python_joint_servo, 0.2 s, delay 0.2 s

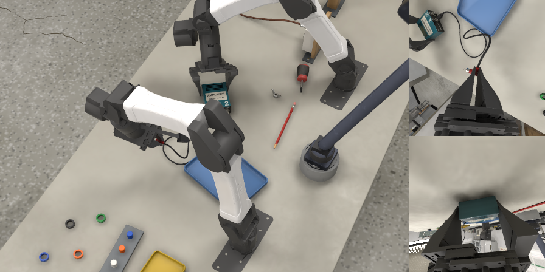R joints 28 34 86 70 55 -106, 367 -68 17, -40 45 -80, -76 -65 1, 75. L joints 0 11 94 72 65 6, 349 223 128, 3 -42 -91, -8 90 -42, 8. Camera -254 997 1524, 30 -49 -82, -85 -52 0
right.servo_j([0.480, 0.595, 1.500, 1.225, 0.954, -1.851])
right.gripper.move(0.075)
left.servo_j([0.004, 0.200, 1.642, 1.261, 1.136, 0.100])
left.gripper.move(0.008)

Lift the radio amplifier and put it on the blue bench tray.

right.servo_j([0.486, 0.592, 1.504, 1.219, 0.954, -1.844])
right.gripper.move(0.059)
left.gripper.move(0.003)
